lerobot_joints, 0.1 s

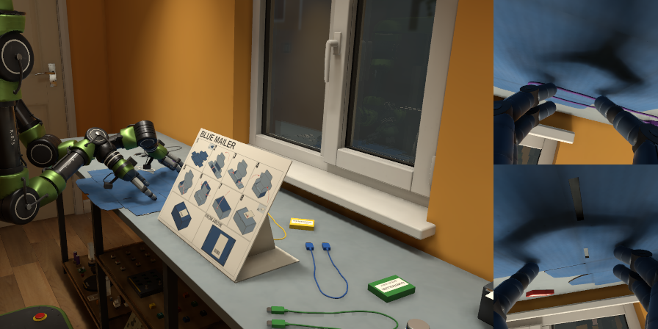R joints -33 -8 120 -54 -102 -51, 491 -120 22, 67 -1 -74, 10 99 7, 84, tips 0 -51 145, 12 50 146, -12 50 146. L joints -27 21 85 -50 -93 -44, 685 60 26, 71 -1 -70, -13 98 -14, 43, tips 0 30 146, 12 -29 147, -12 -29 147. Torso joints 481. Base. Camera -60 -1471 533, 56 78 -28, 82 -57 2
{"right_j1.pos": -33.2, "right_j2.pos": -7.6, "right_j3.pos": 120.2, "right_j4.pos": -53.9, "right_j5.pos": -102.2, "right_j6.pos": -51.2, "right_grip.pos": 66, "right_thumb_x.pos": 0.0, "right_thumb_y.pos": -50.8, "right_thumb_z.pos": 145.2, "right_index_x.pos": 11.5, "right_index_y.pos": 50.0, "right_index_z.pos": 146.3, "right_middle_x.pos": -11.5, "right_middle_y.pos": 50.0, "right_middle_z.pos": 146.4, "left_j1.pos": -26.8, "left_j2.pos": 20.8, "left_j3.pos": 85.2, "left_j4.pos": -50.1, "left_j5.pos": -92.6, "left_j6.pos": -44.3, "left_grip.pos": 34, "left_thumb_x.pos": 0.0, "left_thumb_y.pos": 30.1, "left_thumb_z.pos": 145.7, "left_index_x.pos": 11.5, "left_index_y.pos": -29.5, "left_index_z.pos": 146.6, "left_middle_x.pos": -11.5, "left_middle_y.pos": -29.5, "left_middle_z.pos": 146.6, "t1.pos": 480.7, "forward.pos": 0.0, "left.pos": 0.0, "turn_left.pos": 0.0}

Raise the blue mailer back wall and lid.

{"right_j1.pos": -33.0, "right_j2.pos": -7.8, "right_j3.pos": 119.3, "right_j4.pos": -53.2, "right_j5.pos": -101.6, "right_j6.pos": -50.6, "right_grip.pos": 67, "right_thumb_x.pos": 0.0, "right_thumb_y.pos": -51.2, "right_thumb_z.pos": 145.4, "right_index_x.pos": 11.5, "right_index_y.pos": 50.3, "right_index_z.pos": 146.4, "right_middle_x.pos": -11.5, "right_middle_y.pos": 50.3, "right_middle_z.pos": 146.4, "left_j1.pos": -26.7, "left_j2.pos": 21.3, "left_j3.pos": 84.3, "left_j4.pos": -49.9, "left_j5.pos": -92.6, "left_j6.pos": -44.4, "left_grip.pos": 34, "left_thumb_x.pos": 0.0, "left_thumb_y.pos": 30.7, "left_thumb_z.pos": 145.6, "left_index_x.pos": 11.5, "left_index_y.pos": -28.9, "left_index_z.pos": 146.8, "left_middle_x.pos": -11.5, "left_middle_y.pos": -28.9, "left_middle_z.pos": 146.8, "t1.pos": 480.2, "forward.pos": 0.0, "left.pos": 0.0, "turn_left.pos": 0.0}
